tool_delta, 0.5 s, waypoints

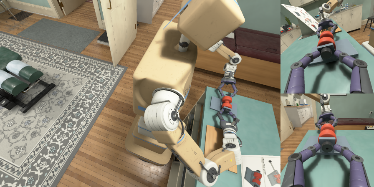R 561 746 375, 37 23 90, 92 3 -38, 32, tips 0 -25 145, 0 24 146. L 613 745 507, -32 20 -92, -90 25 37, 35, tips 0 27 146, 0 -25 146. Base. Camera 1656, 2 82 57, 100 -2 0

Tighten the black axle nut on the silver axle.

R500498499474500393503t500499500i500502500 L500497501475499391501t500501500i500500500 B500500500
